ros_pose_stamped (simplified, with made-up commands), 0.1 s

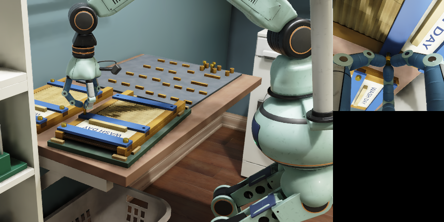R 535 222 75, 1 1 -100, 35 94 1, 9, tips 0 -13 132, 11 6 133, -10 6 133. Base. Camera 148 1351 550, 12 -92 -38, -99 -15 4
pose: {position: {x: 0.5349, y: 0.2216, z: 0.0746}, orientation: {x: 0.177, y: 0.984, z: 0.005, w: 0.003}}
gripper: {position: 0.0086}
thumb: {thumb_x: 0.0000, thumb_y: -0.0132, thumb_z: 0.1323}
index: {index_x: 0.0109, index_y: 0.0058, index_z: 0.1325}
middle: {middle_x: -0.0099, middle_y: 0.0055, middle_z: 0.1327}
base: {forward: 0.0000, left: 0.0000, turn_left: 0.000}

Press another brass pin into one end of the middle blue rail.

pose: {position: {x: 0.5349, y: 0.2216, z: 0.0676}, orientation: {x: 0.177, y: 0.984, z: 0.004, w: 0.002}}
gripper: {position: 0.0000}
thumb: {thumb_x: 0.0000, thumb_y: -0.0052, thumb_z: 0.1273}
index: {index_x: 0.0037, index_y: 0.0003, index_z: 0.1269}
middle: {middle_x: -0.0019, middle_y: -0.0004, middle_z: 0.1268}
base: {forward: 0.0000, left: -0.0001, turn_left: 0.000}
